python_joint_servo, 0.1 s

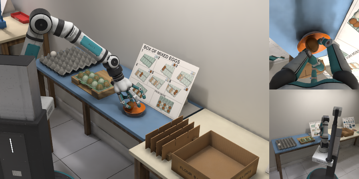R joints 68 14 119 -30 28 56, 207 -519 52, -8 -42 -90, -16 -89 43, 103, tips 0 28 100, 27 -8 151, 44 61 147, -45 61 147, -24 -7 150. Torso joints 506. Base. Camera -1527 -776 1137, 86 12 -50, 14 -99 0
arm.servo_j([1.185, 0.241, 2.081, -0.517, 0.491, 0.980])
arm.gripper.move(0.103)
arm.move_thumb(0.000, 0.028, 0.100)
arm.move_index(0.027, -0.008, 0.151)
arm.move_middle(0.044, 0.061, 0.147)
arm.move_ring(-0.045, 0.061, 0.147)
arm.move_little(-0.024, -0.007, 0.150)
torso.move(0.506)
base.move(0.000, 0.000, 0.000)

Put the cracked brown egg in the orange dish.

arm.servo_j([1.205, 0.272, 2.043, -0.480, 0.494, 0.929])
arm.move_thumb(0.000, 0.028, 0.101)
arm.move_index(0.020, -0.007, 0.149)
arm.move_middle(0.044, 0.060, 0.147)
arm.move_ring(-0.044, 0.061, 0.147)
arm.move_little(-0.017, -0.006, 0.148)
